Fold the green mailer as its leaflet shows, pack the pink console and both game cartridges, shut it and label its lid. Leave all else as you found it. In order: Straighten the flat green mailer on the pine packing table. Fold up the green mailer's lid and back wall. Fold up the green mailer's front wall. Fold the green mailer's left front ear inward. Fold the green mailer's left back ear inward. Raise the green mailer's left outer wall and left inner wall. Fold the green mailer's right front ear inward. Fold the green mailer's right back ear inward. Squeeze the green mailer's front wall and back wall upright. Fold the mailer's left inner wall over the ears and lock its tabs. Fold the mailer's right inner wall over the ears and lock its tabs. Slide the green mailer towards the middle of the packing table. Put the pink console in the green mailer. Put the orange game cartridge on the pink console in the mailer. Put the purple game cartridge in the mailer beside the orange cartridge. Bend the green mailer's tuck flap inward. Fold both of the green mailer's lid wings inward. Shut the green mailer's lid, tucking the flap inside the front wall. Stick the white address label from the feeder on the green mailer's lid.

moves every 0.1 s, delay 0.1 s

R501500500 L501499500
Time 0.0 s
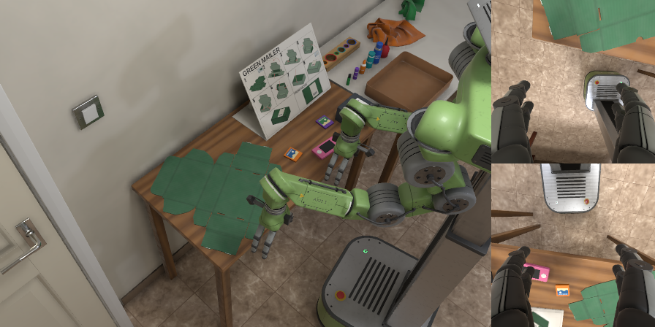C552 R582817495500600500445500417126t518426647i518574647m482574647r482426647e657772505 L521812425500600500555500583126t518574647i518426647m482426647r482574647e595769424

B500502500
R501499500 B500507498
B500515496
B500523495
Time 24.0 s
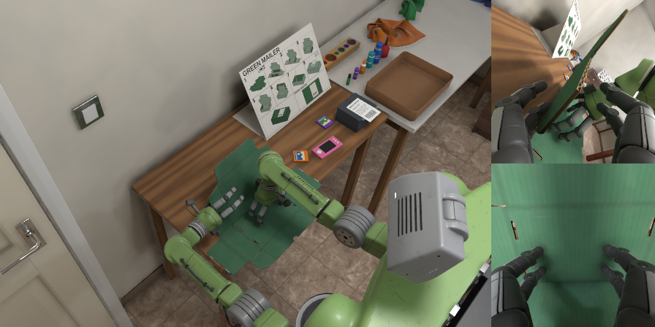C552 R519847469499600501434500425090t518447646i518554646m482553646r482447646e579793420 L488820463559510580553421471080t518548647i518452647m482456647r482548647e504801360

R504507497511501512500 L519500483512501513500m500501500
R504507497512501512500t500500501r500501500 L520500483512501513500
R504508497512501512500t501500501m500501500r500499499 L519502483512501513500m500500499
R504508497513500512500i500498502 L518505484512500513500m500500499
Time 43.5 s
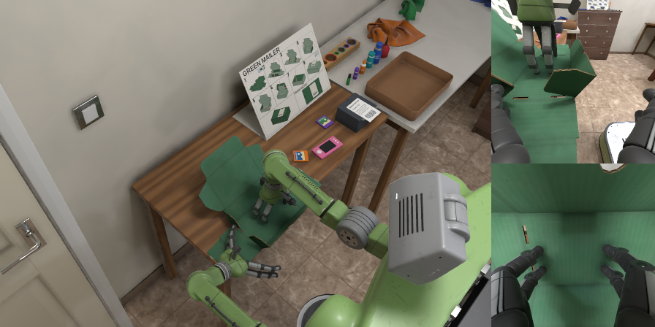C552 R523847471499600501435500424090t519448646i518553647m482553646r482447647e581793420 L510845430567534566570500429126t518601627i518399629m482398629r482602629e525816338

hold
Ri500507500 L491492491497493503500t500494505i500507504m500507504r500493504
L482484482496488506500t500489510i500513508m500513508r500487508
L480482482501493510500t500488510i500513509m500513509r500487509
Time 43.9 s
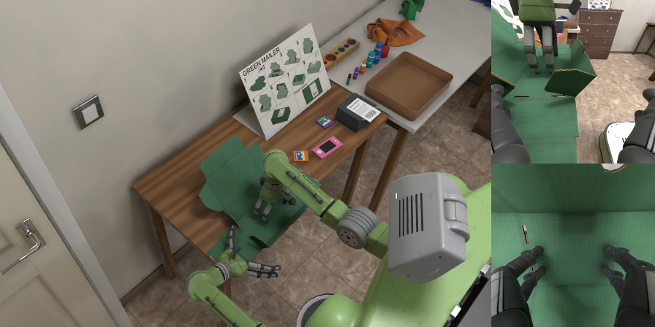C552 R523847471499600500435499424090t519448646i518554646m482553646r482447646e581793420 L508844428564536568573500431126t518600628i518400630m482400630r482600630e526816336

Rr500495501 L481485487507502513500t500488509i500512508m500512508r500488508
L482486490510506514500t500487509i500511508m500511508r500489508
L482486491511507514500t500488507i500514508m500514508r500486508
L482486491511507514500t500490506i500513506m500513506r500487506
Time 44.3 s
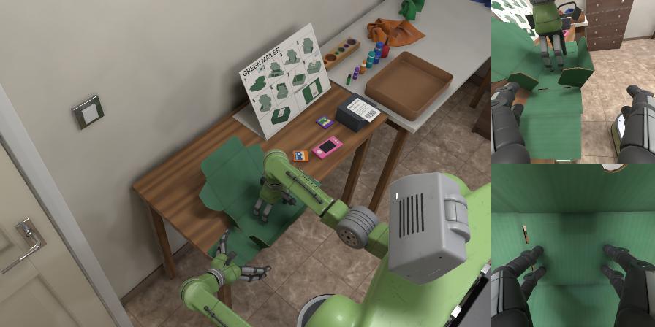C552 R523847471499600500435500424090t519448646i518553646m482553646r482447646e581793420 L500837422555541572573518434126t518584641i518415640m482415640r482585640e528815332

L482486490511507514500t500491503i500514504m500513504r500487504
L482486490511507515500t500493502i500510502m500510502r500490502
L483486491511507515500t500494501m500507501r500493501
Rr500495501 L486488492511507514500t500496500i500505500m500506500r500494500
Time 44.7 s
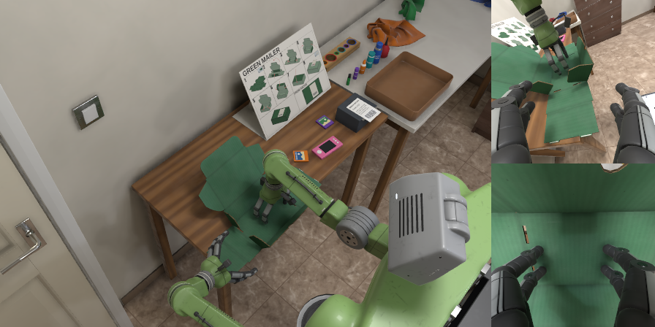C552 R523847471499600500435500424090t519448646i518553646m482553646r482447646e581793420 L492830417554541574559544433124t518572647i518431647m482430646r482570646e525814333

L489492492511506514500t500495500i500504500m500505500r500495500
L495496493511506515500t500497500i500503500m500503500r500497500
L501499495511505515500t500497500
L504501496510505515500t500501500i500501500m500502500r500498500
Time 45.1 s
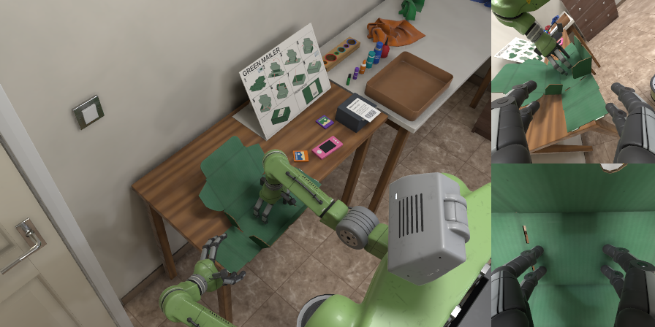C552 R523847471499600501435500424090t519448646i518553646m482553646r482447647e581793420 L488826413552540576541566437113t518566647i518436647m482437647r482563647e523814332

L504502495510505515500t500497501i500508501m500508501r500492501
L503502495511505515500t500499500i500501500m500499500r500501500
L503502495511505515500t500498500i500499500m500498500r500502500
L503502495511505515500
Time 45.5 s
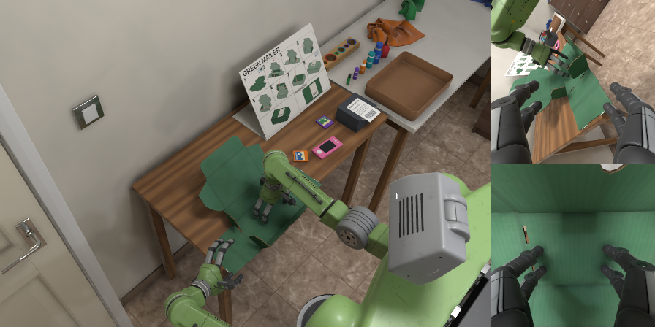C552 R523847471499600501435500424090t519448646i518553646m482553646r482447647e581793420 L489827411548539578520582447107t518564647i518441647m482441647r482559647e527816330

L503502496511505515500
L503501496511505515500
L504502495511505515500
Rr500495500 L504502495511505515500
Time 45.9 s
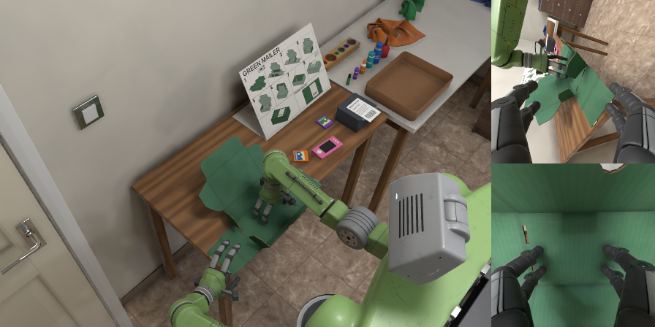C552 R523847471499600501435500424090t519448646i518553646m482553646r482447647e581793420 L490827408545537581496592460109t518563647i518438647m482438647r482562647e531818328

L503506496510505514500
L502525500508503508500
Ri500507501 L503543506505501501500
L509534521
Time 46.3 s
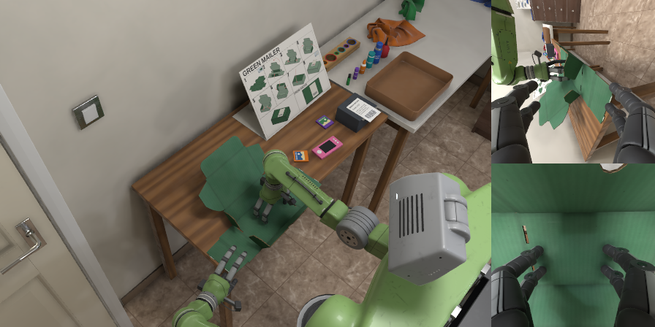C552 R523847471499600501435500424090t519448646i518553646m482553646r482447647e581793420 L492831407544533584477594475109t518563647i518438647m482438647r482562647e535820326

L514511532501500501500
L514488523505500505500
Ri500507500 L510473508508500507500
L502471504504502501500
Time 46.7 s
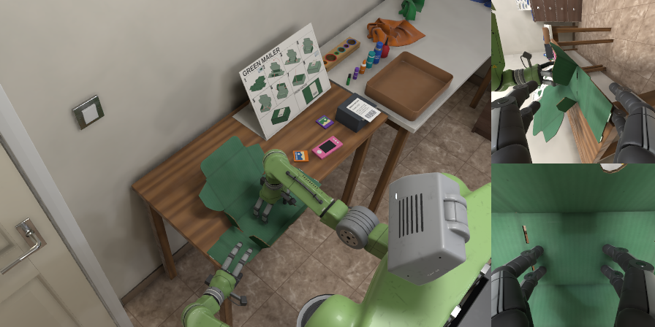C552 R523847471499600500435499424090t519448646i518553647m482553646r482447647e581793420 L496838416544529585475595480109t518563647i518438647m482438647r482563647e536822326

L496475508497505492500
L495476513494506488500
L499475515494506489500
L508470519497507493500
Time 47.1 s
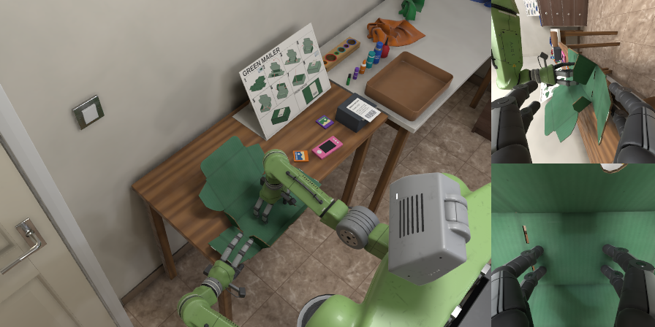C552 R523847471499600500435500424090t519448646i518553647m482553646r482447647e581793420 L496826418550527582480596481109t518563647i518438647m482438647r482565646e531820329

L517468524500508497500t500499500r500497501
L525477530502508498500
Rr500496500 L530490535503507498500t500498500r500498500
Ri500507499 L531506535504505497500
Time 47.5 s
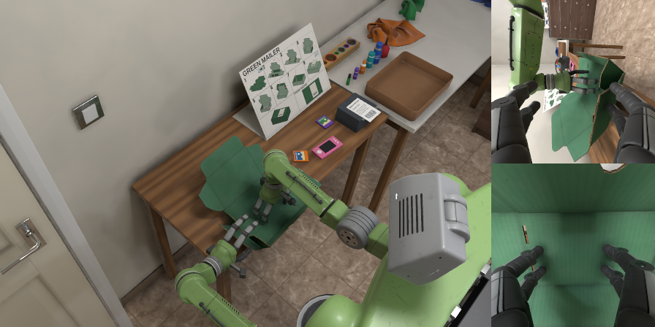C552 R523847471499600500435500424090t519448646i518553647m482553646r482447647e581793420 L503814427561524576485597481110t519564647i518438647m482438647r482563647e525817336

L528516532505502496500
L517514520
hold
Lt500501500r500503500
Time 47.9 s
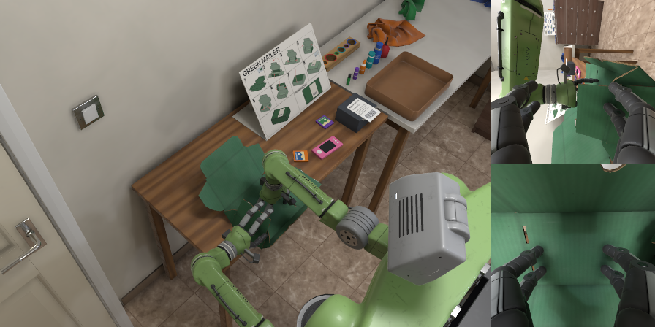C552 R523847471499600500435500424090t519448646i518553646m482553646r482447646e581793420 L514817440565518574488598487108t519562647i518438647m482438647r482560647e526818339

Ri500507500
Lt500502500r500504500
Rr500496501 Lt500502499r500505499
Lr500506499
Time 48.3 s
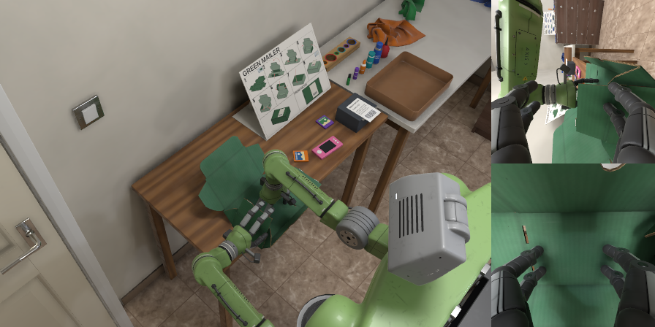C552 R523847471499600501435500424090t519448646i518553646m482553646r482447646e581793420 L514817440565518574488598487108t519562647i518438647m482438647r482560647e526818339

Ri500507501
Rt499497501i500509501m500502501r500494501 L498502499499500500500t500498500i500502500m500502500r500500499
Rt499492501i500516500m500509501r500487500 L489497491495500504500t500491500i500507499m500508499r500493499
Rt500490500i500520498m500509500r500483499 L479493482490500508500t500487501i500511500m500511500r500489500
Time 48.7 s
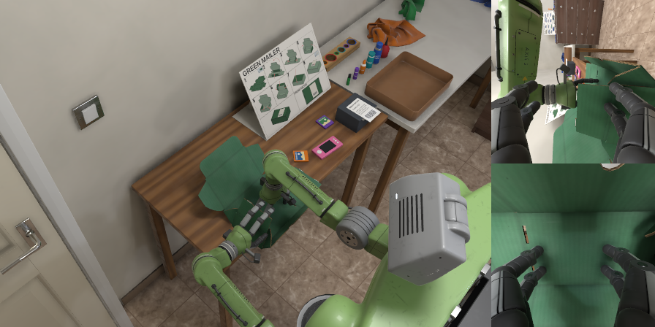C552 R523847471499600501435500424090t519447646i518553647m482554646r482447647e581793420 L514818440565518574488598487109t519563646i518438647m482438647r482561647e526818339

Ri500520497r500481498 L471497475488497510500t500489500i500511500m500511500r500487500
R503509499i500507499r500481498 L468503473489495510500i500512500m500512500r500488500
R503490498t500498500i500495501m500503500r500491498 L476501481490495512500t500496500i500510500m500505500r500495500
R503468497t500499500i500491501r500502500 L485496491490496514500t500496500i500504500m500505500r500495500
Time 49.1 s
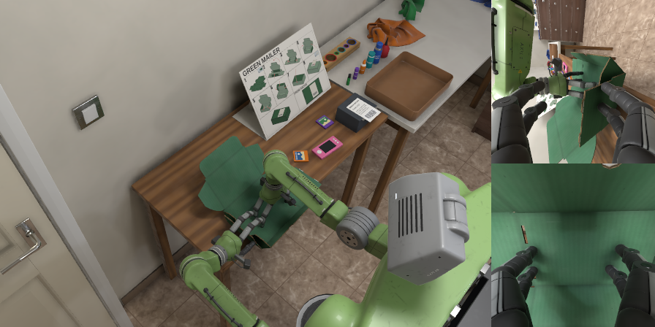C552 R523847471499600501434500425119t518438647i518573645m482561646r482430646e581793420 L503817430558537572476593472083t519550647i518451647m482451647r482548646e524815338

R502452498500501501500i500492501r500508501 L491492495490496515500t500494500i500503500m500504500e496496506
R503453497498503501500r500509501 L493491495490497516500i500515499m500516499r500484499
R504466499495507504500m500499500r500506501e501485506 L492490497489498516500t500502500i500502500m500502500r500499500
R504480500492511507500e505493507 L491488499489498515500t500499500e495492508
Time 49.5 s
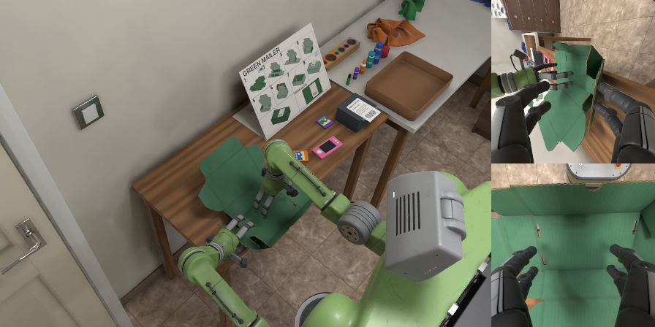C552 R524832470499600499433498426111t518437646i518564646m482563646r482434646e581785420 L497816427544558568460581457069t519544647i518459647m482458647r482541646e522814340

R506489501490513508500e507499506 L491488501489498515500e493487516
R506489500490514508500 L491488501489498515500
R505489500491514508500e509500504 L491488500489498515500
R506489499491513508500e509502504 L492489499490498514500i500499500e499492509
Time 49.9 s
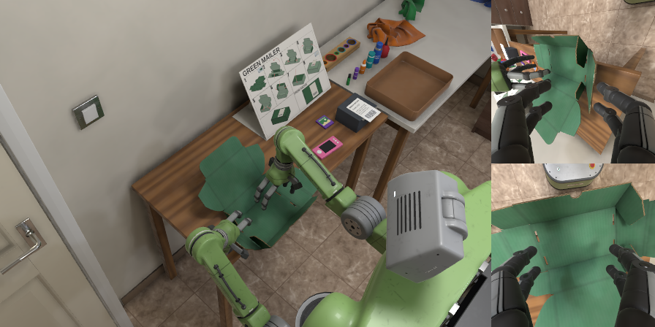C552 R525825470486598488422482440110t518437647i518563646m482563646r482437647e584783422 L493811427528576558445562444069t519543647i518458647m482457647r482543646e519808346

R506489499491513509500 L495492499493499509500
R505489499491513509500e510503502
R505489499490514508500e509506502
R505489500491513508500e509506502 Le501500500
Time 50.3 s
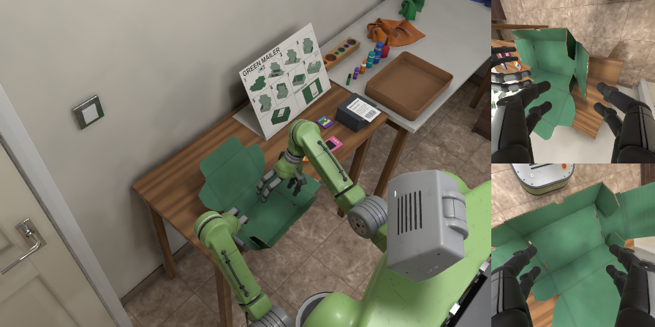C552 R527820470471593479415465460110t518437647i518563646m482563646r482437647e589784423 L490808427516585550439548437069t519543647i518457647m482457647r482543646e519804350

R504493499494507505500
R502498499498502502500
hold
hold
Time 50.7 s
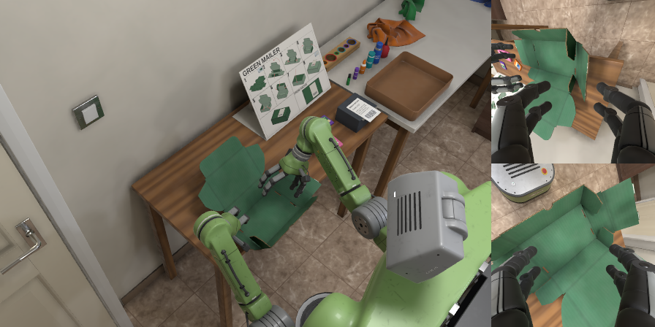C552 R528817470461589475414455474110t518437647i518563646m482563646r482437647e591785423 L490808427516585550439549437069t519543647i518457647m482457647r482543646e519804350

hold
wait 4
L501499497
hold
L501499498
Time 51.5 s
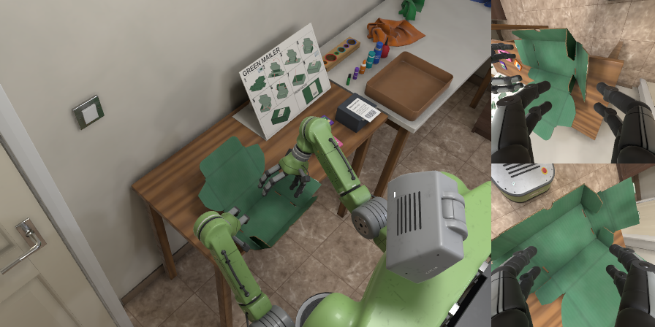C552 R528817470461589475414456474110t518437647i518563646m482563646r482437647e591785423 L490808427516585550439549437069t519543647i518457647m482457647r482543646e519804349

L501499499
hold
B500499500
B500491500
B501477500
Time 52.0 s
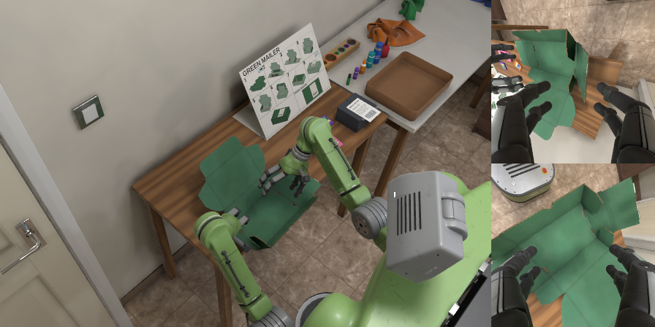C552 R528817470461589475414456474110t518437647i518563646m482563646r482437647e592785423 L490808426516585550439549437069t519543647i518457647m482457647r482543646e519804349

B502462500
B503452500
B503447499
B503448499
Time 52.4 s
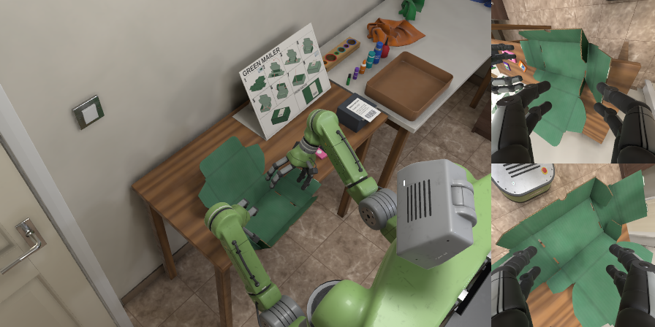C552 R537817480462589476414456474110t518437647i518563646m482563646r482437647e601785434 L499808436516585551439549438069t519543647i518457647m482457647r482543646e528804360

B502456500
B502469500
B501484500
hold
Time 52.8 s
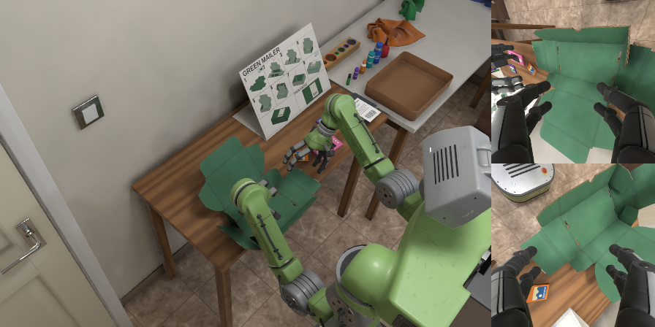C552 R550818496461589475414455474110t518437647i518563646m482563646r482437647e613785448 L513808453516585550439548437069t519543647i518457647m482457647r482543646e540804374

hold
hold
hold
hold
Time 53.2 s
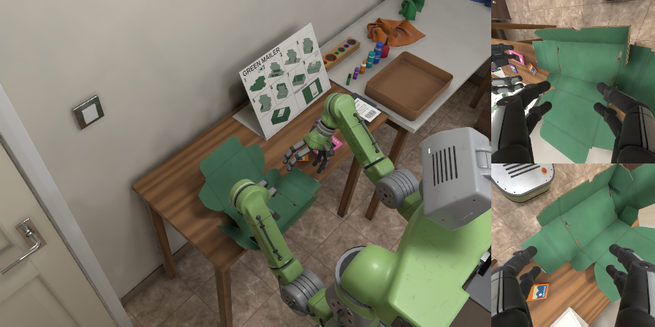C552 R549817495462589476414456474110t518437647i518563646m482563646r482437647e613785449 L511808452516585551439549438069t519543647i518457647m482457647r482543646e541804375

hold
hold
hold
R500499498499501500500t500499500i500501500m500502500r500499500 L500501499499500501500
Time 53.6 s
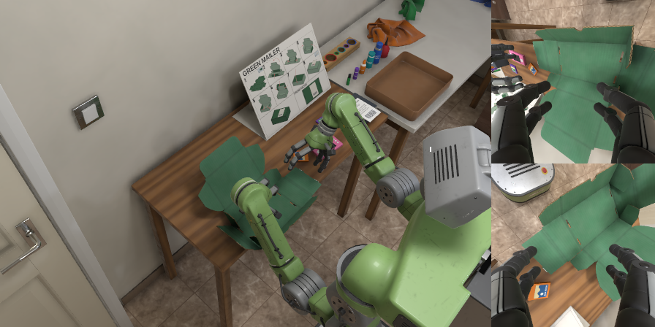C552 R550817496461589475414455474110t518437647i518563646m482563646r482437647e614785449 L512808453516585550439548437069t519543647i518457647m482457647r482543646e541804375

R504502501494505500500t500493500i500506500m500507500r500494500e501502506 L503507504493500504500
R508505505488510501500t500490500i500511500m500511500r500489500e502502510 L506515509487500507500
R510507507485512501500i500509500r500491500 L507518512484500509500
R511508506484512501500t500495500 L507520511483500510500
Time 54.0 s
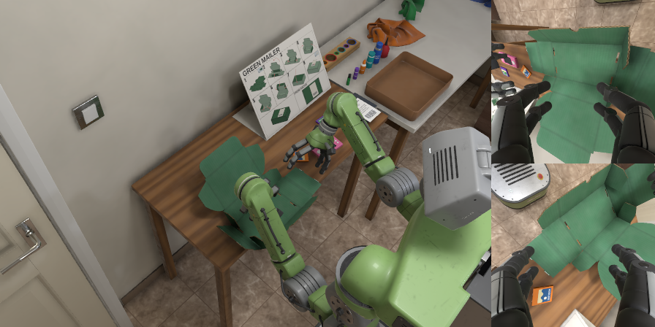C552 R551818496459586471413453484123t518431647i518570646m482569646r482431647e614786451 L513812454512590542437539433069t519543647i518457647m482457647r482543646e542802379

R510507505484512501500 L505524510483500509500
R510506505484512501500 L504528509482499506500
R510506505485512501500 L503535508482499503500
R510507505485513501500 L501543506483499501500
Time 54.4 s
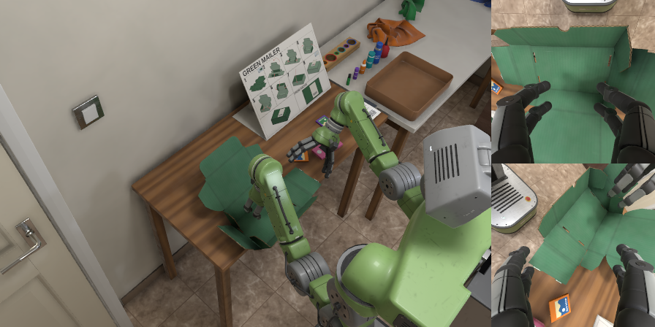C552 R555821499452577459413452511126t518426647i518574646m482574646r482426647e616784455 L515822459501599517434513426069t519543647i518457647m482457647r482543646e544798388

R509507505485513501500 L500550503489500500500
R509507504485512501500 L501551500
R507507502484511500500 L501540498
R504507500484511500500 L500526498
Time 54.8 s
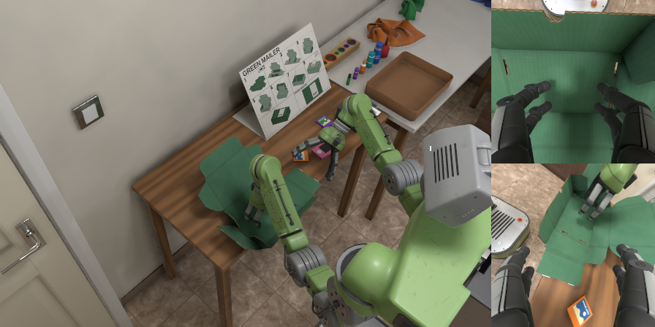C552 R559824502442566452418456538126t518426647i518574646m482574646r482426647e619784458 L515843460500600499434499425069t519543647i518457647m482457647r482543646e544804393

R502507498484511499500e503510507 L500512499
R501508499483510499500 L500511497
R500509500483510499500
R500508500483510499500 Li500499501
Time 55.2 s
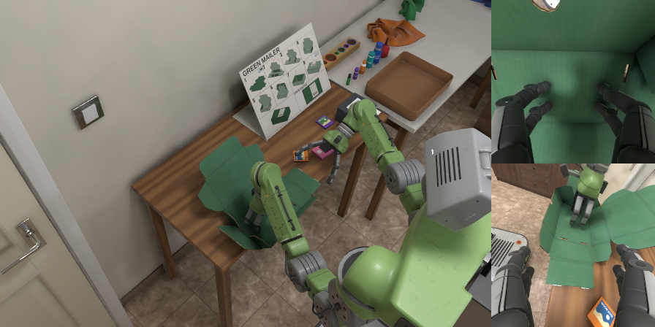C552 R561827501435554447426469559126t518426647i518574646m482574646r482426647e620786461 L515847460500600501434501425069t519543646i518458646m482458646r482543646e544807393

R501509498483510499500 Lr500499501
R500508499484510499500
R500508499484511499500 Lm500498501r500499502
R501507499484510499500 Li500498502
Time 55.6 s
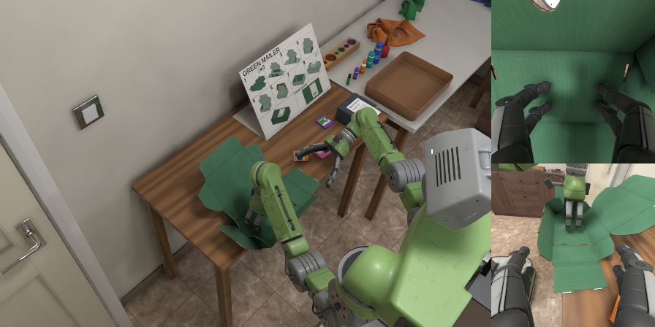C552 R561830501428542445435487575126t518426647i518574646m482574646r482426647e622787462 L515847460500600501434501425069t519543646i518458646m482458646r482543646e544807392

R500504499490506499500
R499501500
hold
R499500500500500500500
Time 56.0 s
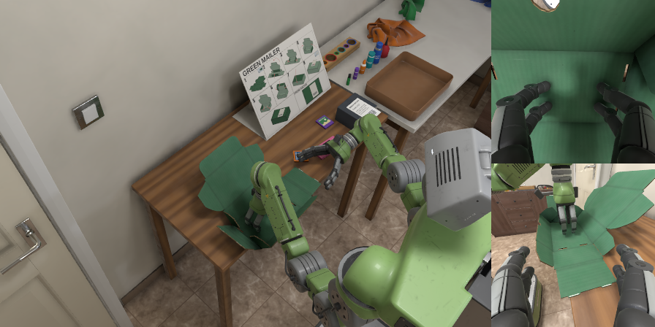C552 R561832501423534446443500582126t518426647i518574646m482574646r482426647e623788462 L515847460500600501434501425069t519543647i518458646m482458647r482543646e544807392

Li500498501
Lm500498500
hold
hold
Li500497501
Lm500497500
R497501500
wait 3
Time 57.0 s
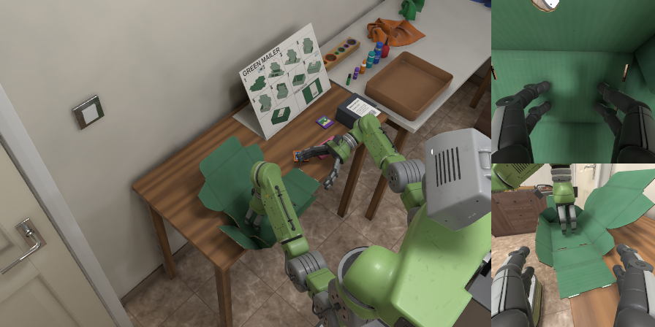C552 R561832501423534446443500582126t518426647i518574646m482574646r482426647e623788463 L515847460499600501434500425069t519543647i518457646m482456647r482543646e544807393

Ri500501500m500501500r500499500 Lm500499500
Rt500493496i500507497m500507497r500493497
Rt500484490i500517491m500517491r500483491 Li500497502
Rt500476483i500523485m500524485r500477485
Rt500480484i500521485m500522485r500478485 Lm500500501r500500501
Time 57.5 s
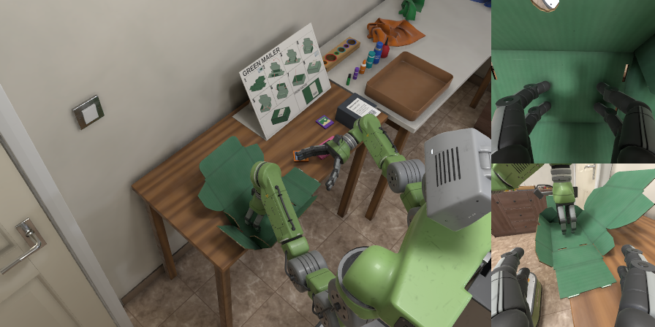C552 R561832501423534446443500582126t518415640i518585642m482584641r482415642e623788463 L515847460499600501434500425069t519543647i518457646m482456647r482543647e544807393

Ri500514489r500486489 Lm500501500
hold
hold
Li500496501m500501500
